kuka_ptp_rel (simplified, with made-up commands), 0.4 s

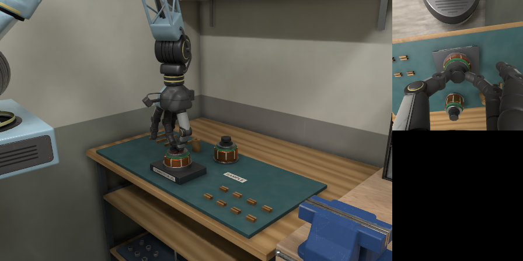R joints 22 32 27 127 -31 27 -54, 562 17 121, -1 1 -100, 12 99 1, 28, tips 0 -26 175, 30 94 176, 0 25 177, -30 98 175. Torso joints 589. Camera -25 -826 497, 59 74 -32, 78 -63 -3

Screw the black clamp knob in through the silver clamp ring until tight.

PTP_REL {A1 -10.70, A2 -1.84, A3 -12.39, A4 -0.12, A5 13.97, A6 -2.17, A7 35.21}
GRIP(12.8)
